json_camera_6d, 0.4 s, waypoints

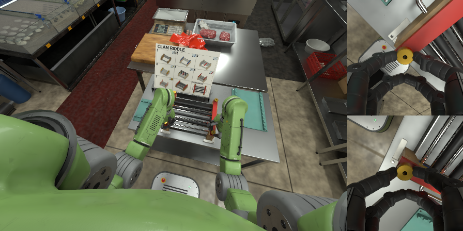R 247 91 734, 0 50 87, -30 -83 48, 17, tips 18 -17 146, 18 17 146, -18 5 141, -18 -5 142. L -40 51 757, 1 50 87, 84 -48 27, 18, tips 19 17 146, 18 -18 146, -18 -6 142, -18 4 142. Base. Head 13 60. Camera 802, 0 -50 -87
{"right": {"position": [0.247, 0.091, 0.734], "rotation": [-0.954, 0.261, -0.151, -0.301, -0.826, 0.476], "gripper": 0.017, "thumb": [0.018, -0.017, 0.146], "index": [0.018, 0.017, 0.146], "middle": [-0.018, 0.005, 0.141], "ring": [-0.018, -0.005, 0.142]}, "left": {"position": [-0.040, 0.051, 0.757], "rotation": [-0.548, -0.723, 0.422, 0.837, -0.476, 0.270], "gripper": 0.018, "thumb": [0.019, 0.017, 0.146], "index": [0.018, -0.018, 0.146], "middle": [-0.018, -0.006, 0.142], "ring": [-0.018, 0.004, 0.142]}, "base": [0.000, 0.000, 0.000], "head": [0.228, 1.045]}

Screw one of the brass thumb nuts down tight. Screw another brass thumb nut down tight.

{"right": {"position": [0.247, 0.095, 0.730], "rotation": [-1.000, 0.011, -0.006, -0.012, -0.866, 0.500], "gripper": 0.003, "thumb": [0.018, 0.009, 0.133], "index": [0.018, -0.021, 0.125], "middle": [-0.018, -0.017, 0.128], "ring": [-0.018, 0.018, 0.128]}, "left": {"position": [-0.045, 0.053, 0.755], "rotation": [-0.275, -0.833, 0.479, 0.961, -0.237, 0.140], "gripper": 0.004, "thumb": [0.018, -0.010, 0.133], "index": [0.018, 0.020, 0.125], "middle": [-0.018, 0.017, 0.128], "ring": [-0.018, -0.019, 0.128]}, "base": [0.000, 0.000, 0.000], "head": [0.226, 1.042]}
